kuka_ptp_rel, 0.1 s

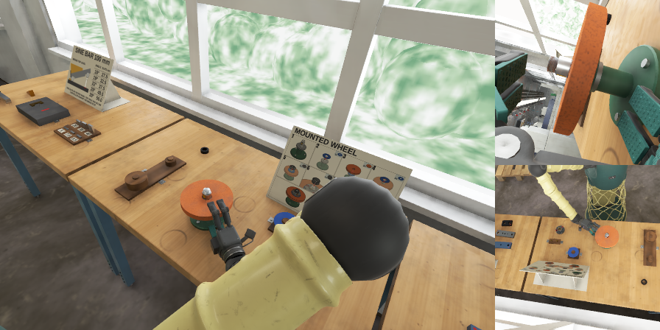R joints 137 36 -1 130 -70 67 83, 680 -207 91, 72 70 2, 1 2 -100, 104. Torso joints 569. Base. Camera 147 -471 760, 75 23 -61, 34 -94 5

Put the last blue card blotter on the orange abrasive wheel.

PTP_REL {A1 0.98, A2 -0.04, A3 -1.01, A4 0.91, A5 0.93, A6 -0.37, A7 -1.11}
GRIP(103.2)
